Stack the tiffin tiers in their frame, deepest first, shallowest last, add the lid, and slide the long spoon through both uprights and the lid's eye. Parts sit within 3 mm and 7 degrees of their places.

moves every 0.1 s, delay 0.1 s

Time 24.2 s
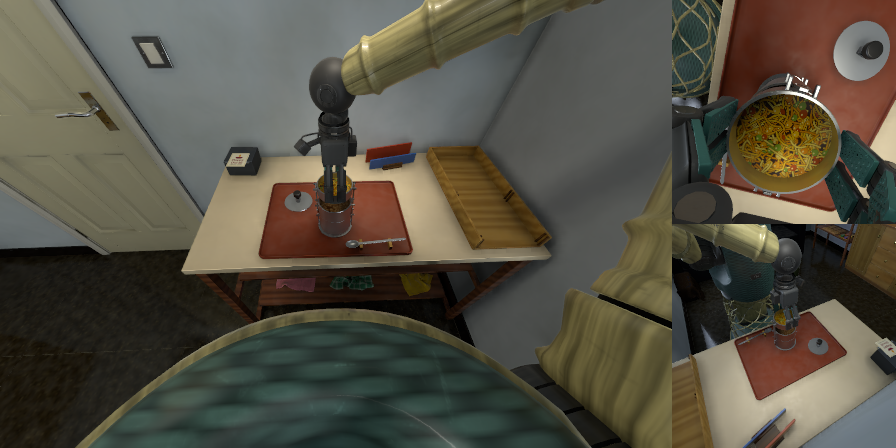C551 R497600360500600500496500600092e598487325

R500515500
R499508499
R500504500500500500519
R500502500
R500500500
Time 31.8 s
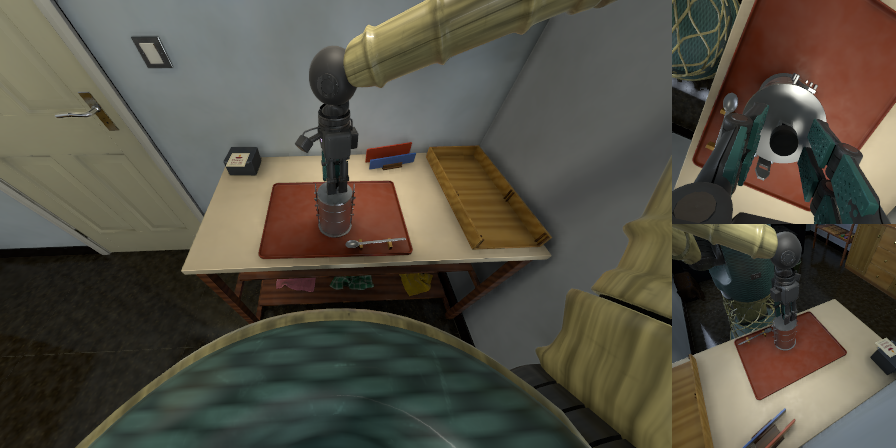C551 R497593360500600500478500598042e603489324

hold
R500493500
R500485499
R503473497500501500500
R509467493e515492483
R521480484500502500500e526497480
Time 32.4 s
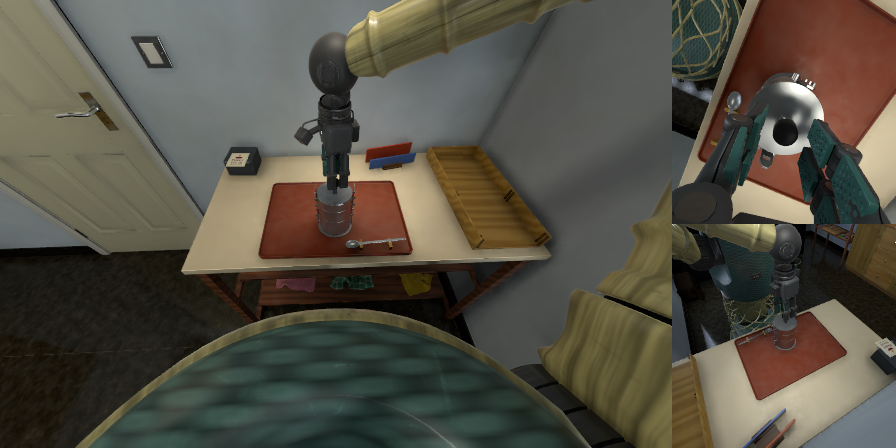C551 R498584359500600500479500598042e606486319

R532501476500502500477e533503479
R535522475500502500500e533509484
R531534477500502500500e527512491
R527542480499502499500e520513497
R523544483499502499500e515514502
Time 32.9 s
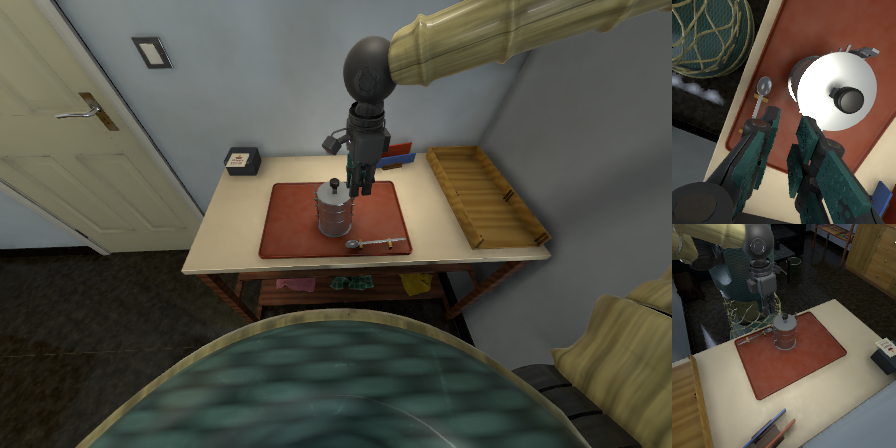C551 R514592347500600501482499598019e622490312

R520546486500502500500e510514506
R517548488500502500500e506514509
R512546490500502500500e500514514
R508541494e496513516
R504530497500501500500e495509513
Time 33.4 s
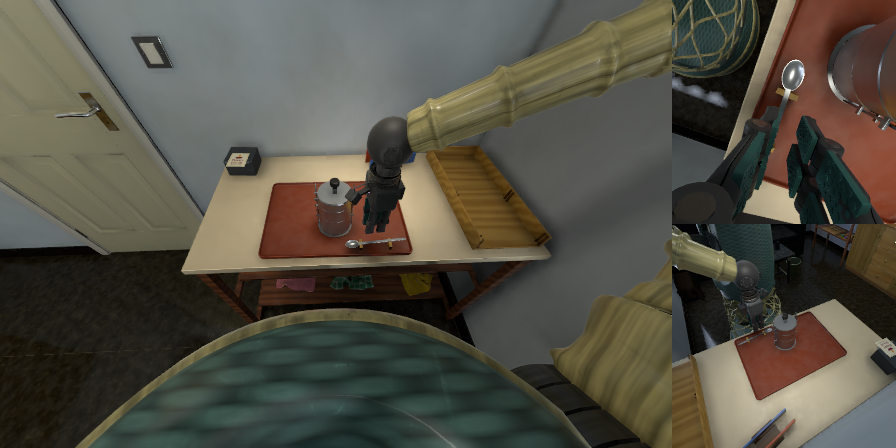C551 R524617340500600500486500599019e624498318

R501518499e495506509
R500508499e497503505
Re499501501
hold
hold
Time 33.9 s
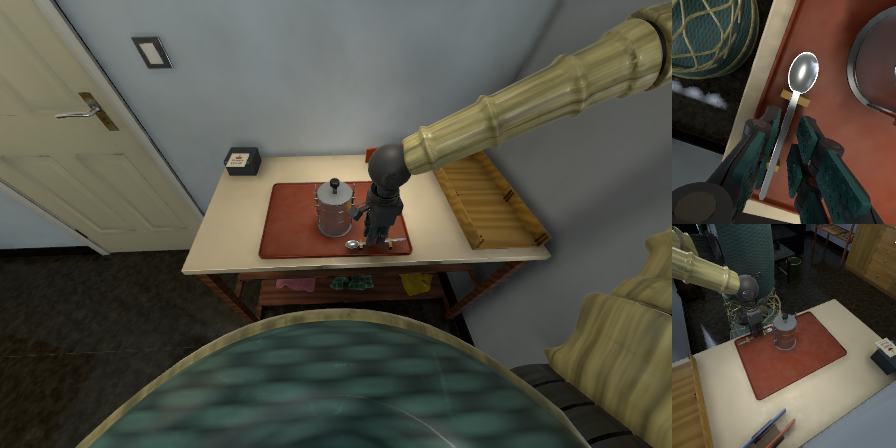C551 R525625340500600500487500599019e623500320

hold
hold
R500506500500500500496
R500511500
R499513500
R499512500
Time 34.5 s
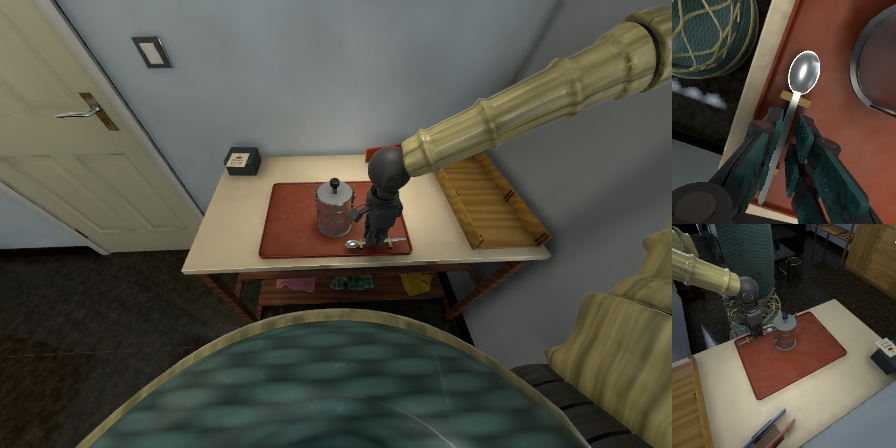C551 R525627340500600500487500599015e621501322

R500509500
R500505500
hold
hold
R500500500500500500485
